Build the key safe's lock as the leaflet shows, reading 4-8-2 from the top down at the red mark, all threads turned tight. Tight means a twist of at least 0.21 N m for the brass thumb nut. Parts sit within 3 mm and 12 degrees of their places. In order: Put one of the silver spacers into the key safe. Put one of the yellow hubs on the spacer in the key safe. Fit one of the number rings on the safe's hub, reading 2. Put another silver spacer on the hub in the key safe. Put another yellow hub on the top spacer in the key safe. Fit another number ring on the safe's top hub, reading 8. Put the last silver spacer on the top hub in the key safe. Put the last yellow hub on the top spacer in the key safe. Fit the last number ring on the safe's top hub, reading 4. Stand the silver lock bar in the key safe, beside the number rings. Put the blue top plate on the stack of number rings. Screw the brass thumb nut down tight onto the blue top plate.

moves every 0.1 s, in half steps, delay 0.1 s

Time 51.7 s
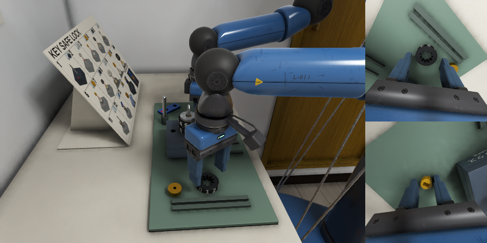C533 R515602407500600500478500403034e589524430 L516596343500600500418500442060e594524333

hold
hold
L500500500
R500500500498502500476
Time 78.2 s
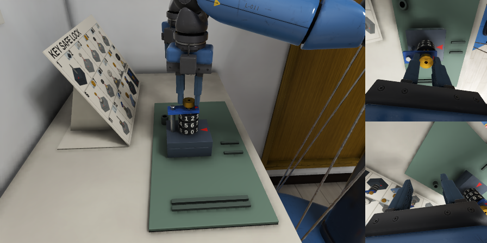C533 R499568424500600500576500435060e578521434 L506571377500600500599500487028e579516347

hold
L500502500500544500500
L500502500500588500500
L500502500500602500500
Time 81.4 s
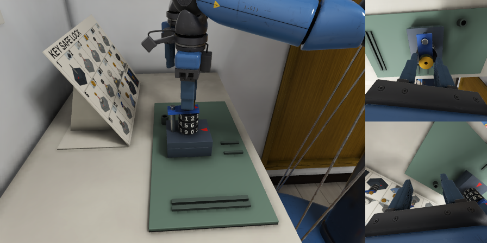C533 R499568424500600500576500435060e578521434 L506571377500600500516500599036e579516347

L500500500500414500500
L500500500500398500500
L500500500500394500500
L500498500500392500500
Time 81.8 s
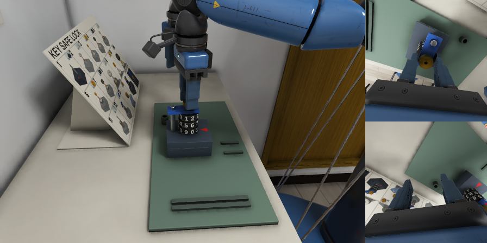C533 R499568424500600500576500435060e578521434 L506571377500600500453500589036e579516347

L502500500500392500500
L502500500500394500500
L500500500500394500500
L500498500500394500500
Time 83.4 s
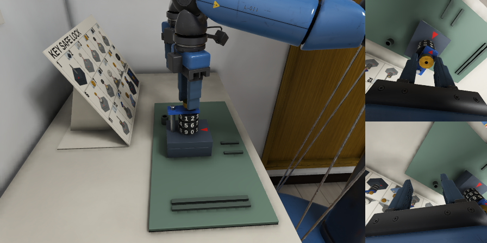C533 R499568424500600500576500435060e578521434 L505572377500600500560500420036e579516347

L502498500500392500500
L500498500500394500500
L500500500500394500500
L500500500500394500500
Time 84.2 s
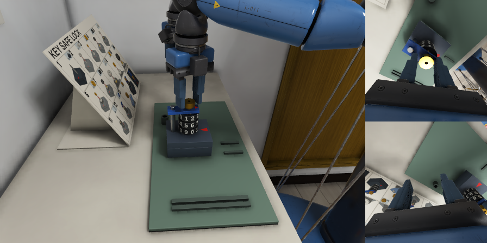C533 R499568424500600500576500435060e578521434 L506572377500600500576500565036e579516347

hold
hold
L502500500
L502500500500500500479
hold
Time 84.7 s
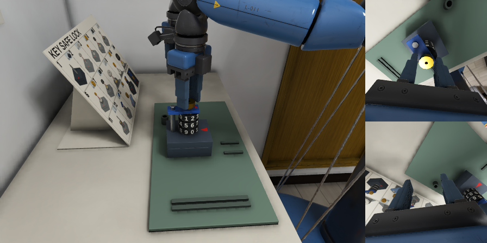C533 R499568424500600500576500435060e578521434 L506571377500600500563500577036e580517347

hold
hold
hold
hold
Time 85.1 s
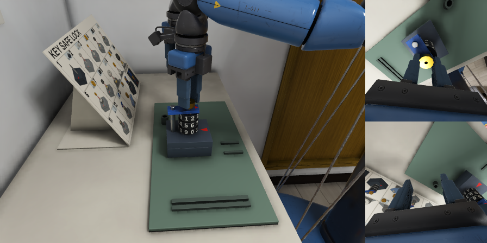C533 R499568424500600500576500435060e578521434 L506571377500600500563500577028e580517347

L500500500500508500500
L500500500500546500500
L500500500500586500500
L500500500500604500500
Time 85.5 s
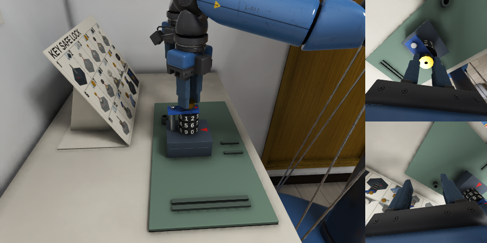C533 R499568424500600500576500435060e578521434 L506571377500600500580500560028e579516347

L500500500500606500500
L500500500500606500500
L500500500500606500500
L500500500500608500500
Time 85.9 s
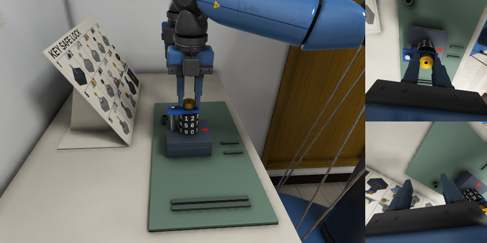C533 R499568424500600500576500435060e578521434 L506571377500600500598500482028e579516347

L500500500500608500500
L500500500500606500500
L500500500500606500500
L500500500500608500500
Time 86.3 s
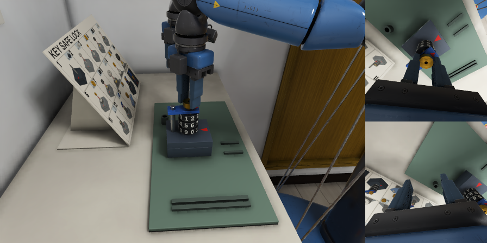C533 R499568424500600500576500435060e578521434 L506572377500600500554500416028e579516347

L500500500502608500500
L500500500502606500500
L500500500500606500500
L500500500502606500500
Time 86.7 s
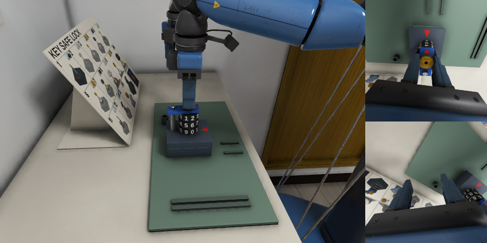C533 R499568424500600500576500435060e578521434 L506572377500600500465500406028e579516347

L500500500502608500500
L500500500500608500500
L500500500500606500500
L500500500500606500500
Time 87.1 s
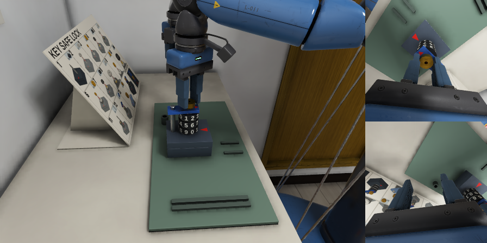C533 R499568424500600500576500435060e578521434 L506572377500600500408500462028e579516347

L500500500500608500500
L500500500500608500500
L500500500500606500500
L500500500500606500500
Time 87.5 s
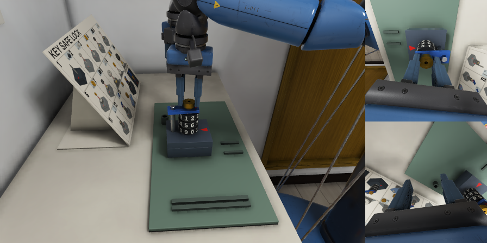C533 R499568424500600500576500435060e578521434 L506572377500600500405500532028e579516347

L500500500502608500500
L500500500502606500500
L500500500500606500500
L500500500500608500500
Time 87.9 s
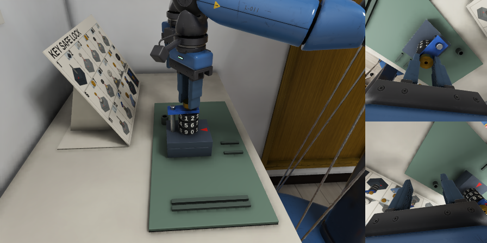C533 R499568424500600500576500435060e578521434 L506572377500600500459500591028e579516347

L500500500500600500510
L500500500500560500508
L500500500500520500500
hold
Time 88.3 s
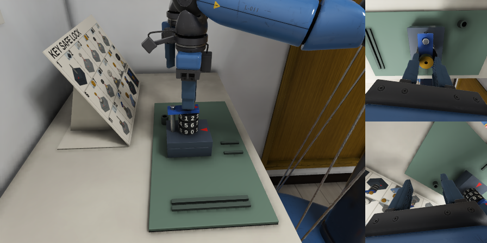C533 R499568424500600500576500435060e578521434 L506572377500600500516500599038e579516347

L500498500500492500500
L500498500500454500500
L500498500500414500500
L500500500500398500500
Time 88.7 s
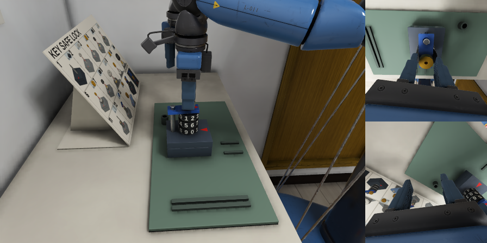C533 R499568424500600500576500435060e578521434 L506572377500600500492500600036e579516347

L500500500500394500500
L502500500500392500500
L502500500500392500500
L500500500500394500500
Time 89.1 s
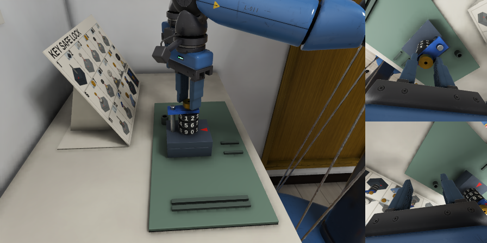C533 R499568424500600500576500435060e578521434 L506572377500600500416500554036e580516347

L500498500500394500500
L500498500500394500500
L500500500500394500500
L500500500500392500500
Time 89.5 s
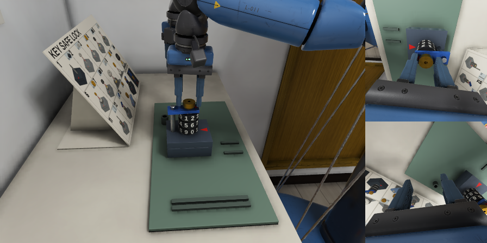C533 R499568424500600500576500435060e578521434 L506572377500600500401500485036e580517347

L502500500500392498500
L502500500500394498500
L500500500500394500500
L500498500500394500500
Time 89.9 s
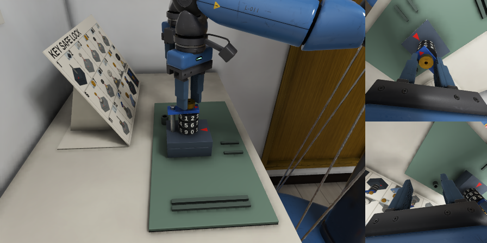C533 R499568424500600500576500435060e578521434 L506572377500600500444500417036e580516347

L500498500500394500500
L500500500500392500500
L500500500500392500500
L500500500500394500500
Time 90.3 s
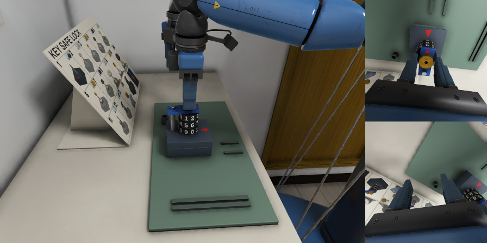C533 R499568424500600500576500435060e578521434 L506572377500600500523500403036e580516347

L500498500500394500500
L500498500500394500500
L500500500500394500500
L502500500500392500500
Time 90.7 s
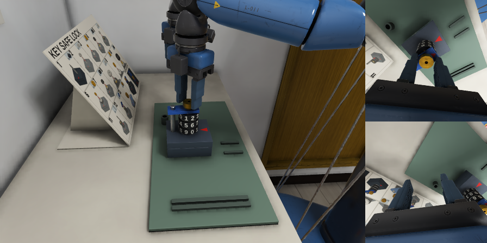C533 R499568424500600500576500435060e578521434 L505572377500600500587500450036e579516347

L502500500500392500500
L500500500500394500500
L500500500500394500500
L500498500500394500500
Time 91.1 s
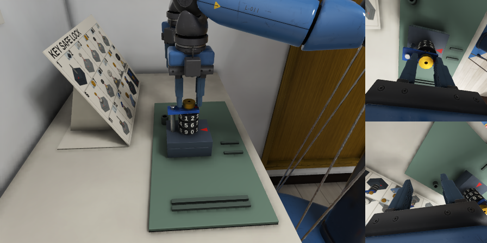C533 R499568424500600500576500435060e578521434 L506572377500600500595500530036e579516347

L500498500500400500500
L500498500500438500500
L500500500500480500500
hold
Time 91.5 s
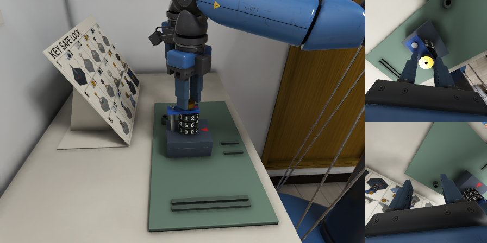C533 R499568424500600500576500435060e578521434 L506572377500600500563500577036e579516347

hold
L502498500500500500479
hold
L500500500
hold
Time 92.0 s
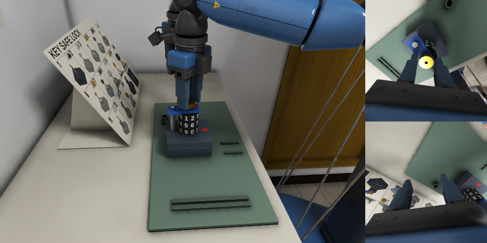C533 R499568424500600500576500435060e578521434 L506572377500600500563500577036e579516347

hold
hold
L500500500500508500500
L500500500500546500500
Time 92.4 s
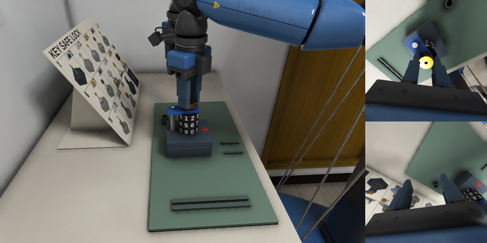C533 R499568424500600500576500435060e578521434 L506572377500600500564500577028e579516347

L500500500500586500500
L500500500500604500500
L500500500500606500500
L500500498500606500500
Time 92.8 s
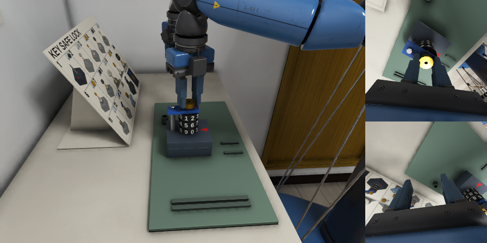C533 R499568424500600500576500435060e578521434 L506572377500600500599500513028e579516347

L500500498502608500500
L500500500502608500500
L500500500500606500500
L500500500500606502500
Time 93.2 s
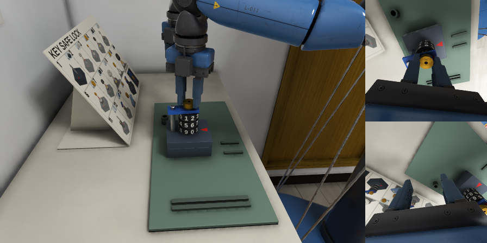C533 R499568424500600500576500435060e578521434 L506572377501600500583500444028e579516347

L500500500500608502500
L500500500500608500500
L500500500500606500500
L500500500500606500500
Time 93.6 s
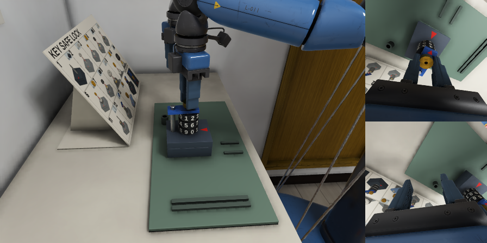C533 R499568424500600500576500435060e578521434 L506572377500600500516500401028e580516347

L500500500500608500500
L500500500500608500500
L500500500500606500500
L500500500500606500500
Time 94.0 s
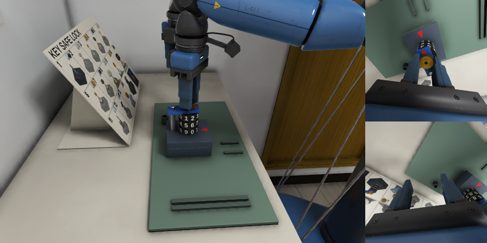C533 R499568424500600500576500435060e578521434 L506572377500600500438500421028e580516347

L500500500500608500500
L500500500500608500500
L500500500500606500500
L500500500500606500500
